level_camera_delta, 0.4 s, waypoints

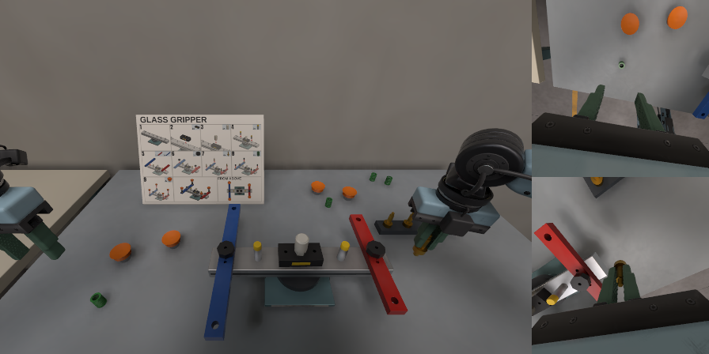R 331 381 276, 0 100 1, 96 0 -29, 11. L -382 317 211, 1 100 0, 100 -1 0, 51. Base. Camera 536, 0 61 79, 100 0 0

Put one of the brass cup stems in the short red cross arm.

R432483432499476500489 L500500500 B500500500
